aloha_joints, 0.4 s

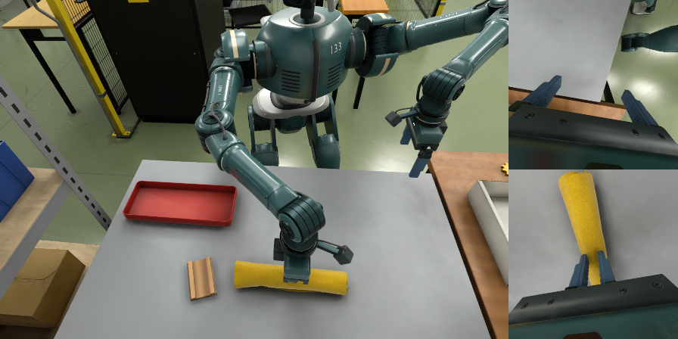R joints 91 15 -85 44 -94 94 -46, 627 -164 55, 1 -2 -100, 97 -25 1, 18. L joints 132 45 -125 116 -66 76 -47, 397 195 113, 1 0 -100, -96 28 -1, 110. Torso joints 265. Base. Camera 884 -254 694, -66 5 -75, 14 99 -5
[2.301, 0.788, -2.182, 2.026, -1.144, 1.318, -0.823, 1.00, 1.580, 0.258, -1.492, 0.768, -1.642, 1.639, -0.809, 0.16, 0.265, 0.000, 0.000, 0.000]

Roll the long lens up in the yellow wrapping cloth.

[2.302, 0.789, -2.182, 2.026, -1.143, 1.319, -0.823, 1.00, 1.607, 0.212, -1.490, 0.662, -1.636, 1.662, -0.869, 0.53, 0.265, 0.000, 0.000, 0.000]
